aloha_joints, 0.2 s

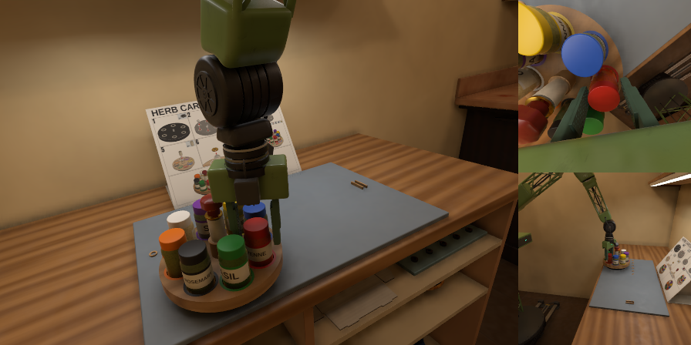R joints -9 51 103 0 25 39, 860 123 95, 1 0 -100, -50 -87 0, 52. Torso joints 816. Base. Camera 512 258 372, 84 -37 -39, -44 -89 -11
[-0.154, 0.895, 1.801, -0.006, 0.437, 0.677, 0.50, 0.816, 0.000, 0.000, 0.000]

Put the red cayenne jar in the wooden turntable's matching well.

[-0.154, 0.895, 1.800, -0.006, 0.437, 0.677, 0.56, 0.816, 0.000, 0.000, 0.000]
